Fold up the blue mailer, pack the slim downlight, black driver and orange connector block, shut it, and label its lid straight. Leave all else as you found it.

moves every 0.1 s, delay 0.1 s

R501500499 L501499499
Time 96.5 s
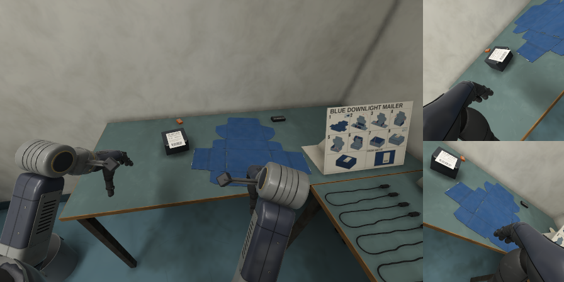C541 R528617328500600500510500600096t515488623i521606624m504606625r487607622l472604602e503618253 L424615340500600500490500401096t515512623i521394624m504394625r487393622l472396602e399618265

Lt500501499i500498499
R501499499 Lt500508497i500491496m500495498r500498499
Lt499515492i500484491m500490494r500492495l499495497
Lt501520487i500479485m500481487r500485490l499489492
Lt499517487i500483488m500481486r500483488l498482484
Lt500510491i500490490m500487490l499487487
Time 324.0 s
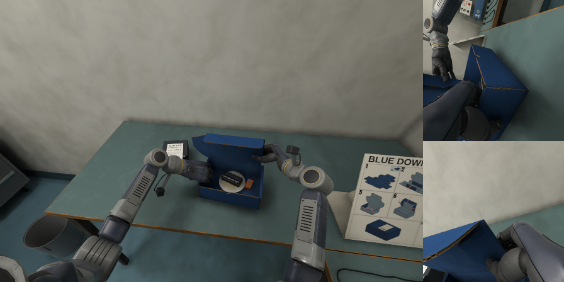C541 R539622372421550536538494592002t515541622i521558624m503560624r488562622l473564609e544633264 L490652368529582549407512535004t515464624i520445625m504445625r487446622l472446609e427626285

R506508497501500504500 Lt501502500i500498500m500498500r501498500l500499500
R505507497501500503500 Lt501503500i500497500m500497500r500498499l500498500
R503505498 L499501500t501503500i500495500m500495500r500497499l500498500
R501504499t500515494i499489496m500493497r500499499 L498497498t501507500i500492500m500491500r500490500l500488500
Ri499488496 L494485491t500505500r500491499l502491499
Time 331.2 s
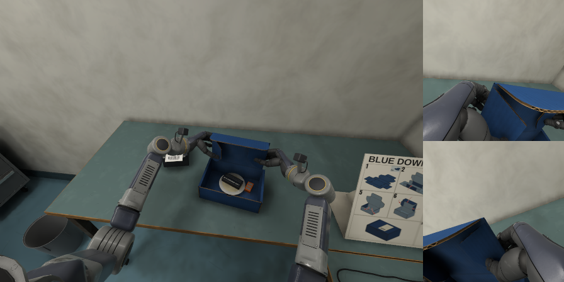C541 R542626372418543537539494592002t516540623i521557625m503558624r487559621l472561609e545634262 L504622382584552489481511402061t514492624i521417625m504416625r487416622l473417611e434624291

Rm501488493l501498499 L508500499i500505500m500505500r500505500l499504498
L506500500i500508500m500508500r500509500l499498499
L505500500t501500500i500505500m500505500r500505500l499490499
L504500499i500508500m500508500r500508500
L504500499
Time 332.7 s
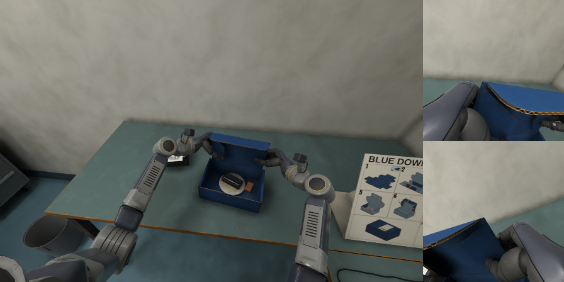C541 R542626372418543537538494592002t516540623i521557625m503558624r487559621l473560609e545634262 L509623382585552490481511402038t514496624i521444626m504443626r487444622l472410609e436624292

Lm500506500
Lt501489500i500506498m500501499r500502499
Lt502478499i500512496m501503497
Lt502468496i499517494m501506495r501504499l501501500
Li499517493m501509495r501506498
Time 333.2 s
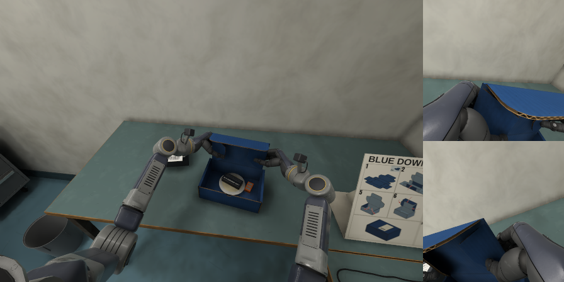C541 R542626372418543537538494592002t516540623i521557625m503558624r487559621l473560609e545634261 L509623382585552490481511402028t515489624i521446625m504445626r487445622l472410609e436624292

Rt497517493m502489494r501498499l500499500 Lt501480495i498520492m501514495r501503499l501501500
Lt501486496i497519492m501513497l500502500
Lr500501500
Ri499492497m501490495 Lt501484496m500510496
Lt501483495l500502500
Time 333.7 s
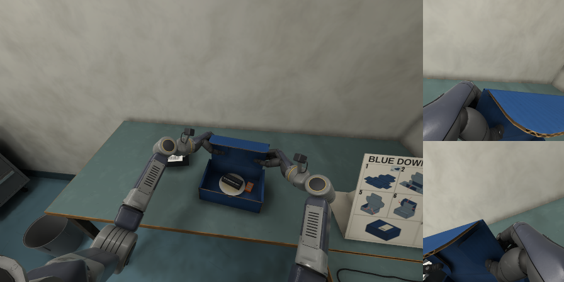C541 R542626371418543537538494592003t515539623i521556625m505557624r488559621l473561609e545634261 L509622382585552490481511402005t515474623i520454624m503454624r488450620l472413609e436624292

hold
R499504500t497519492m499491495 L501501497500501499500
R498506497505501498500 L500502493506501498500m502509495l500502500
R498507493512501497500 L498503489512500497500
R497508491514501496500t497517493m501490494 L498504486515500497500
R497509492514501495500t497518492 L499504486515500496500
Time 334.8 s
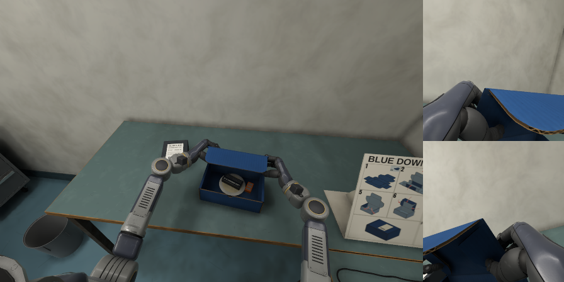C541 R540628366421534550536460584002t516539623i521556625m505557624r488560621l473561609e547637247 L507624376589545507484546413005t516474623i520454624m507454624r488451620l472418609e439633276

R499512496513501496500 L499509490514501497500t500487497i499512495m498508496
R499510499508502497500 L500508493509500498500t500495499i500504498m499503499
L501506496t500501500i500499500m500499500r500499500l500498500
R501506503499501500500 L500505498t500502500i500498501m500498500r500498500l500497500
L498505498t500501500i500501500m500501499r500499500l500499500
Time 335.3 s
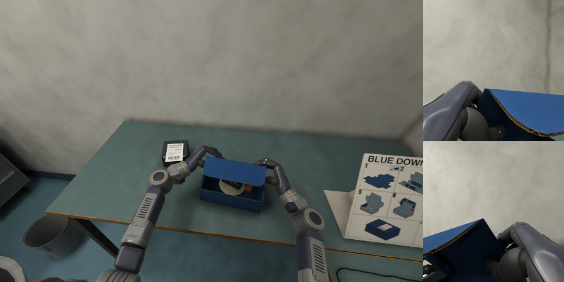C541 R540630364423527558534440572002t516539623i521556625m505557624r488560621l473562609e548638244 L506626372591537517487565425007t516474623i521452625m507453625r488450620l472418609e442635271

L493505500t500501500i500501500m500501499r500498500l500498500
R500506502 L488504501t500504500i500495500m501495499r500492501l500495500
L479504504t499512500i500483498m500481498r499478500l500489498
L471503506t499504501i500482498m498486498r500487500l500497500
Rt497517493r500498499l501497499 L466501507t499510500i500479496m498484499r500488500l500493497
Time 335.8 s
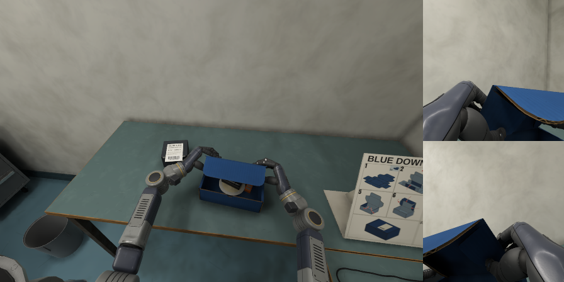C541 R539630364423526558534440572002t516540622i521557625m505558624r488560621l473562609e548638244 L501628372591538516486565425024t516482624i521443627m508442626r488440621l472410609e441635271

L468497507499500502500t500504500i500490499m498494500l500496498e489497507
L479483504495501510500t500510500i500490501m498488501r500488501l500489495e484495509
L491466501491500519500t500515500i500486501m498483500r500482500l500484491
L496459499490499524500t500518500i500482501m498479500r500479500l499481488
L498461499489499525500t500511500l500489493
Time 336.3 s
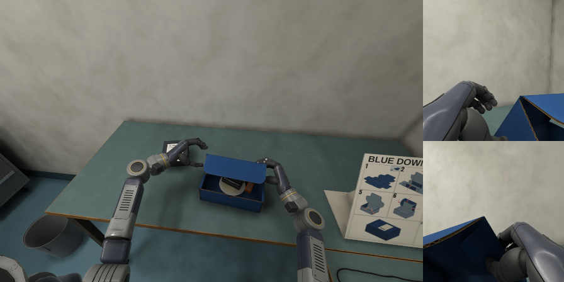C541 R540630364423526558534440572002t516541622i521557625m505558624r488560621l474562609e548638244 L488621374585552512477556421060t515495624i521420625m505420625r488420622l472399604e435633275

Rt497515494i500489496l500498499 L502472497489499524500t500502500l499495496
L507483493489499524500t500495500l499500500
L511489491489499524500t500495500l500505503
L512491491489499524500l500504503
L512492490489499524500l500504503
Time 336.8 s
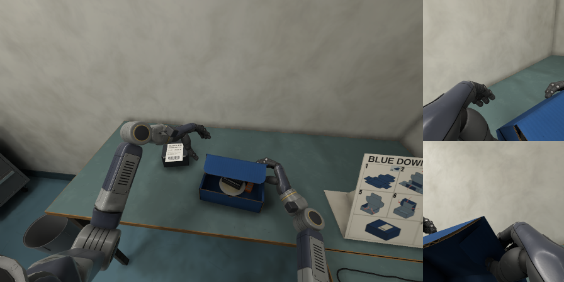C541 R540630364423526558534440572002t516540622i522557625m505558624r488560621l474562609e548638244 L488608371552585499459523412081t515502624i521407626m504406625r488405622l472391599e426620294

L512493490489499524500t500499500l500504503
L512493491489499524500l500505503
L512493491489500524500l501507504
L512494490489500524500l501507503
L514495490490499523500l500506503
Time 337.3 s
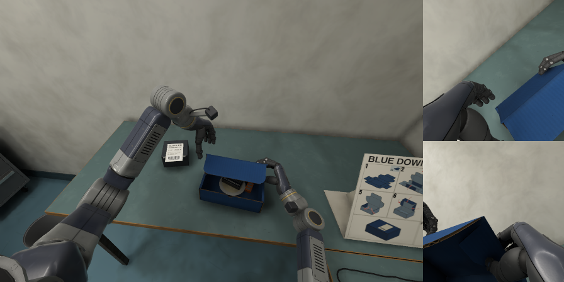C541 R540630364423526558534440572002t516540622i522557625m506558624r488560621l474562609e548638244 L493605365509597479459485410079t515500624i521406626m504406625r488405622l472399604e431600314

L528497489494499514500e529473516
L543501488498500505500l500501501
L549504487
L548507487
L533521490
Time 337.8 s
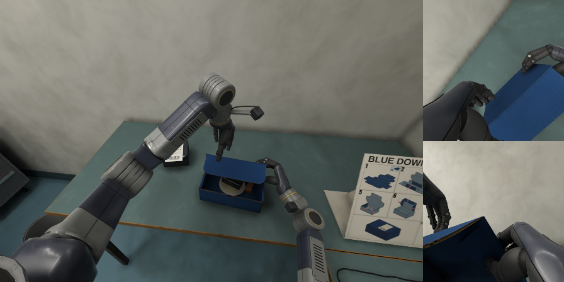C541 R540630364423526558534440572002t516540622i522557625m506558624r488560621l474562609e548638244 L510604359488594469466467412079t515500624i521406626m504406625r488405622l472405607e448588322

Rt498512496i499492497m499491495l500499500 L516533494
R500507500t499504499i500497499m500497499r500499500 L504528494
Rt500499500i500501500m500501500r500501500l500501500 L499515494
R501507499t499498500i500502500m501502500r500502500l500502500 L498506496
R503506499t499501500i499500500m500500499r500500499l499500500
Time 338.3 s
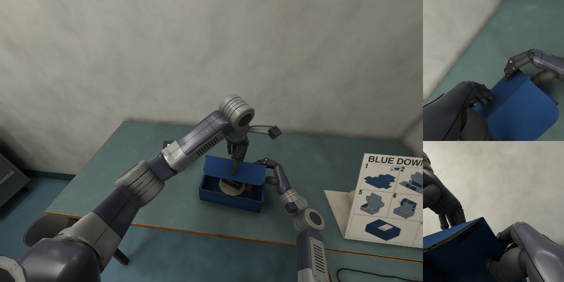C541 R540630364423526558534440572004t517539623i522558625m505559624r488561621l474563609e548638243 L519616355488595470465468412079t515500624i521406625m504406625r488405622l473406607e452594319

R507503497t500500499i500501500m500500499r500501500l499500500
R512502494t500498500i500503500m500503500r500503500l499503500
R519501491t499485500i500515499m500513500r500508500l500512500
R526501490t499490501i499508500m499507501l499505500
R530500490t499484500i499512499m499512500r500512500l499510500
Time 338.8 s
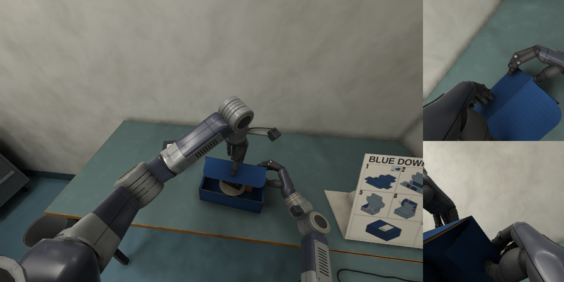C541 R545632361423527558534441573017t516533623i522565625m506566625r488567621l473568609e548637242 L519616354488595470465467412080t515500624i521406625m504406625r488405622l473406607e452594318

R530500490501499499500t499494500i499503500m499504500r500506501l499504500
R517501488503493492500t500493500i500506500m499505500r500506501l500507500 Li500501500
R503502485506487484500t500496501r500501500
R496502485507484480500
R495503485507483479500
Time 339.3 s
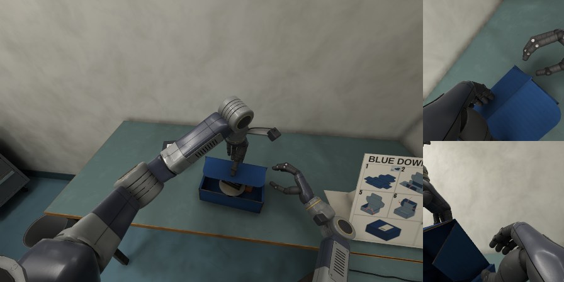C541 R556634355422534552519434572043t515518624i521576625m504576625r488578622l473579609e548637249 L519616354488595470465467412080t515500624i521405625m504406625r488405622l473406607e452594318

R495503484507483479500
R494503484507484480500 Li500502500
R494503484507484480500
R494502484507484480500
R494502484507484480500
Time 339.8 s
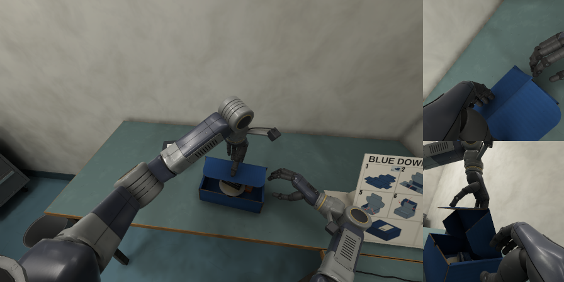C541 R554637346426558534470426561045t515517625i521577625m504577625r488577621l473579609e551635259 L519616354488595470465467412080t515500624i521406625m504406625r488405622l473406607e452594318

R494503485507484481500
R496501491504490488500
hold
R499499499 Li500502501
hold
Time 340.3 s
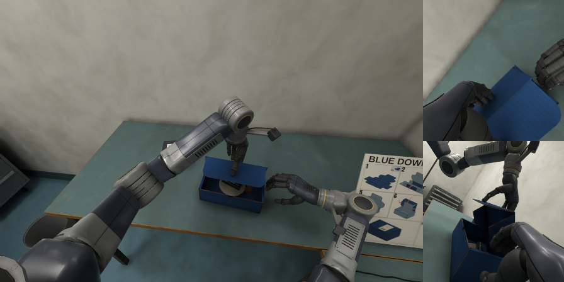C541 R552638340438574526440433545045t515517625i521577625m504577625r488577621l473579609e553634262 L519616354488595470465467412080t515500624i521406625m504406625r488405622l473406607e452594318

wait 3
R498499499
hold
R499499499 Li500503500
hold
hold
R497501492504493491500
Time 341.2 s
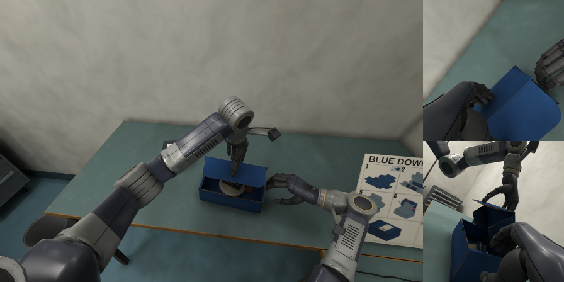C541 R552638340437573526441433545045t515517625i521577625m504577625r488577621l473579609e553634262 L519616354488595470465468412079t515500624i521406625m504406625r488405622l473406607e452594318

R494503487506487484500
R494507491504491488500
R495511497
R497512499
R498509499
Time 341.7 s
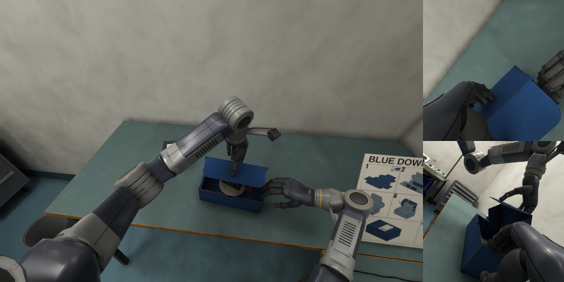C541 R550643337446581524426441533045t515517625i521577625m504577625r488577621l473579609e554634262 L519616354488595470465467412079t515500624i521406625m504406625r488405622l473406607e452594318

R499507499
Ri500499500 Li501502500
Ri500498500m500496501
R498504500i500497500
Rm500495501 Li500503501
Rm500495501
Ri499497500m500494501 L499500499
L498504497503500499500
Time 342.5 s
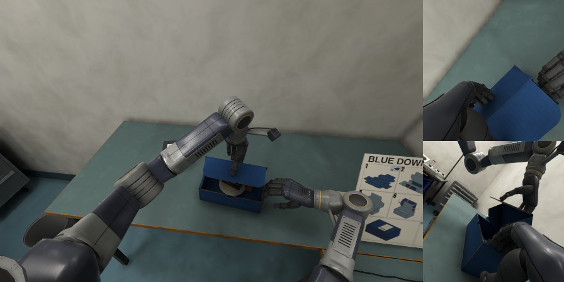C541 R551643337445580525427440532047t515517625i521578625m504579625r488577621l473579609e554634262 L519616354488595470465468412080t515500624i521405625m504406625r488405622l473406607e452594319

Rm500494501 L497507494507500497500e487511495
Ri500497500 L496511493510500496500
Rm500493500 L496513495512500495500
L497513496512500495500
L498513498510500496500
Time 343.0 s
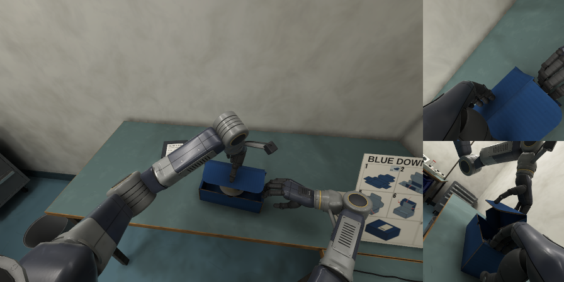C541 R551643338445580525427440532046t515517625i521576626m504578626r488577621l473579609e554634262 L518621353494599484464483408079t515501624i521408626m504406625r488405622l473406607e445601315

L499513500509500496500
Rm500493500 L500513501507500497500i500500499
L500511503505500498500
Rm500492500 L500510505504500498500t499498501i500499500
Ri501498499 L500509506i500498500
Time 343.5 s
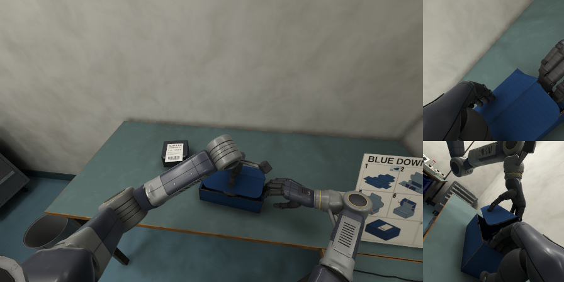C541 R551643338445580525427440532045t515517625i521576626m504578626r488577621l473579609e554634263 L519627353500600499463499407080t515502624i521408625m504406625r488405622l473406607e440609310

Ri501499499m501492499 L500508507t499496500
L501505505t499495500
L500502503
Rm500492499
Lt499495501
